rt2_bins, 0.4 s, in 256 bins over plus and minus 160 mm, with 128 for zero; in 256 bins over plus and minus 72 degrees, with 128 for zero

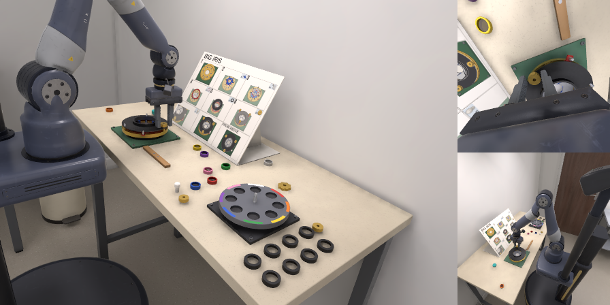R 402 38 59, 0 0 -100, -100 7 0, 31. Base. Camera -102 -898 468, 59 68 -43, 78 -61 9

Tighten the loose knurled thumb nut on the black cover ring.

0 128 128 128 128 128 220 182 128 128 128
